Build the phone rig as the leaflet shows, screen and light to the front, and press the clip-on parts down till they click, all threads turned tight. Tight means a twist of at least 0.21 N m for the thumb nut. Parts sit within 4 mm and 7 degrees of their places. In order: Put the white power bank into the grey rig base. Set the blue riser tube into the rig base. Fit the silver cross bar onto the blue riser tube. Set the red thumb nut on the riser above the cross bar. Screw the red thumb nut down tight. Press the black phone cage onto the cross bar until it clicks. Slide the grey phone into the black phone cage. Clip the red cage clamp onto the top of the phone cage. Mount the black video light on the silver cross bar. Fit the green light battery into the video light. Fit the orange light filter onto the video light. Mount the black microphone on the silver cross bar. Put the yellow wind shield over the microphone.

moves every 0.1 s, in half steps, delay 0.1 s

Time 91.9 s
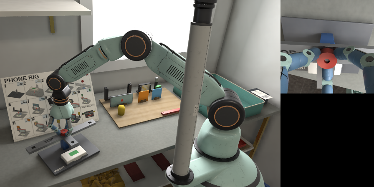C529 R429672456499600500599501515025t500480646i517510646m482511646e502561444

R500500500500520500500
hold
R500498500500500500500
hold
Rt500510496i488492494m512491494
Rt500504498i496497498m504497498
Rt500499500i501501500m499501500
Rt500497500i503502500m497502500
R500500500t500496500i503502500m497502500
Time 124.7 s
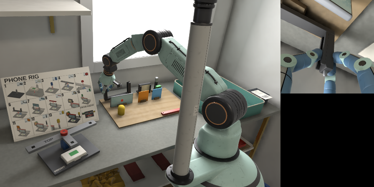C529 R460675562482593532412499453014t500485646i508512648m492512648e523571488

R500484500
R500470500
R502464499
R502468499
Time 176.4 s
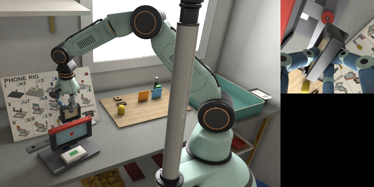C529 R429647461499600505435495576011t500479646i507507643m493507643e507544441

R430512422500496500500
R428514422500494502500
R429516424498494501500
R432518429498496500500
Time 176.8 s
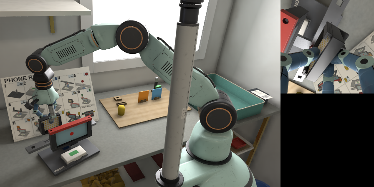C529 R413650444499600505433496574011t500479646i507507643m493507643e496556433

R439522436500496500500
R457528455500496502500
R477532474
R492520492
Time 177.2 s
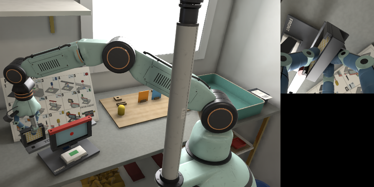C529 R404655434499600505431496572011t500479646i507507643m493507643e489566428

hold
hold
hold
R500504500496500499500
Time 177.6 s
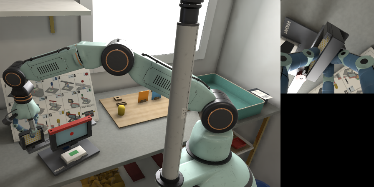C529 R403657434499600504431496572011t500479646i507507643m493507643e488568428

R498506501493500496500
R497508503
R499510504
R500512500498500500500
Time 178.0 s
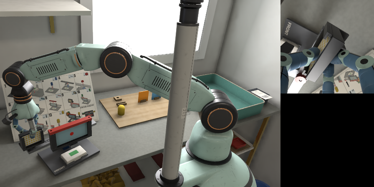C529 R403659434500600501431499572011t500479646i507507643m493507643e487571429

R500512500
R500512500
R500512500i498482494m502482494
R500510498
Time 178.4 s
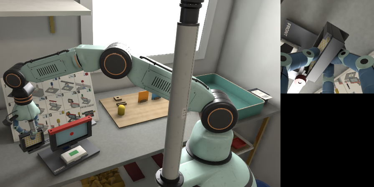C529 R403660434500600500431500572011t500479646i507507643m493507643e486572429

hold
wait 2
R500514500
R500518500
R500520500
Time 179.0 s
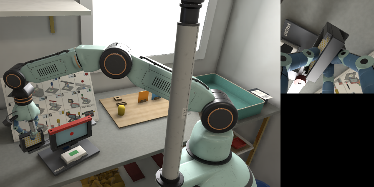C529 R403660434500600500431500572011t500479646i507507643m493507643e486572429

R500522500
hold
hold
R500508500t500522489i496490496m504490496
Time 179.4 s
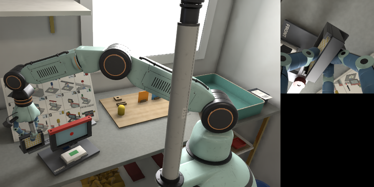C529 R403661434500600500431500572011t500479646i507507643m493507642e486573429

R500502500500500500500t500508497i499496499m501496499
R500500500t500499500i501500500m499500500
Rt500497500i503501500m497501500
Rt500495499i505502500m495502500
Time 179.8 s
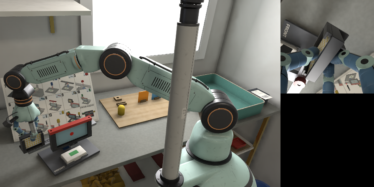C529 R403661434500600500431500572015t500476646i508508643m492508643e486572429

Rt500493500i514506503m486506503
Rt500493500i517507503m483507503
Rt500499501i512505503m488505503
hold
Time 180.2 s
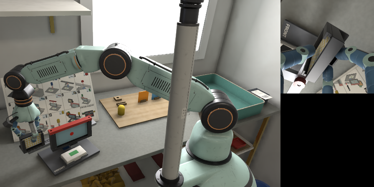C529 R403661434500600500431500572040t500469646i523514645m477514645e486572429

hold
R502466500t500494500i507504501m493504501
R509432506500500502500t500490500i509505501m491505501
R530420532502500509500
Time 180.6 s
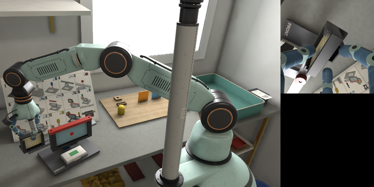C529 R404654434499600500431499572050t500467647i528517647m472517647e488567429

R554430560503502515500i505502500
R574458581503504521500
R585490592505504522500
R589510595508502520500
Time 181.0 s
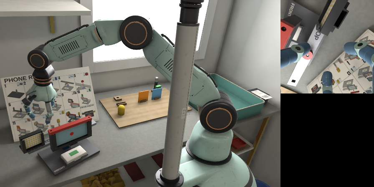C529 R418644451484599504434487574060t500462647i533519647m468519647e506544437

R589516595508502518500
R590518597509502514500
R590518597510502511500
R587518594510504509500
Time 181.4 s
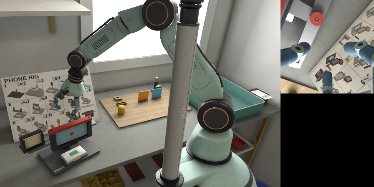C529 R438648472472596510437474573060t500462647i533519647m467519647e521533444

R586518596509504504500
R584518596509504498500
R584518596507504496500
R584516596508504494500
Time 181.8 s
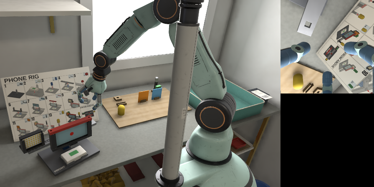C529 R457651493472594517439469573060t500462647i533519647m467519647e529530451

R586516596508504494500
R584516596506504493500
R584516596506504493500
R584516598508504494500
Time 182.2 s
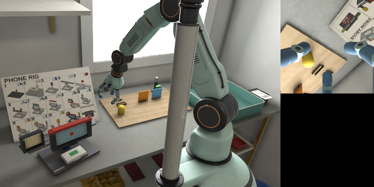C529 R474654512476595521440468573060t500462647i533519647m467519647e534531457

R584516598508504494500
R584516596506504493500
R586516596506504493500
R586516598506504493500
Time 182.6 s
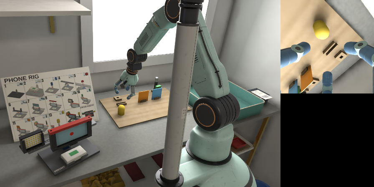C529 R496658535481595526440468573060t500462647i533519647m467519647e541534469

R584516598504504493500
R584516600500504492500
R585516600496504489500
R584514598494502490500
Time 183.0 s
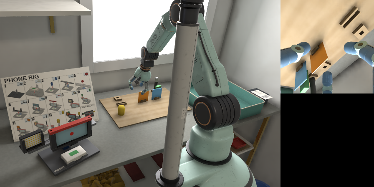C529 R513662554487595527440471575060t500462647i533519647m467519647e546539478

R584514598491502494500
R586516598489504495500
R586516598489504495500
R578516590488502497500
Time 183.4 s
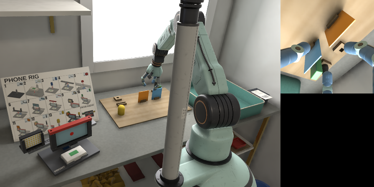C529 R535666578492598518441481578060t500462647i533519647m467519647e555555495

R568518578490502500500
R548520557494502501500
R529522535498500501500
R513514515500500500500
